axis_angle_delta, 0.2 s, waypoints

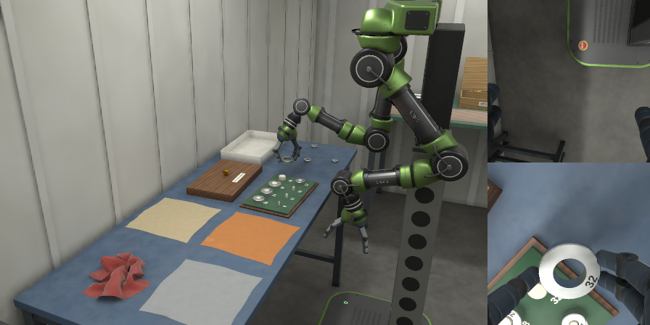R 465 -141 948, -2 -3 -100, -69 -72 4, 52, tips 0 -35 145, 12 34 146, -12 34 146. L 116 212 804, 19 -6 -98, -98 7 -20, 126, tips 0 75 145, 12 -74 147, -12 -74 147. Base. Camera -122 1648 1690, 38 -85 -38, -91 -40 -1

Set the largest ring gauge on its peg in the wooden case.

right position: -0.3 5.2 -0.1; rotation: 0.09 0.04 0.99 5.0; gripper: 3.7; thumb: 0.0 1.3 -0.3; index: 0.0 -1.1 -0.2; middle: 0.0 -1.1 -0.2
left position: 0.0 0.0 0.0
base: 0.0 0.0 0.0
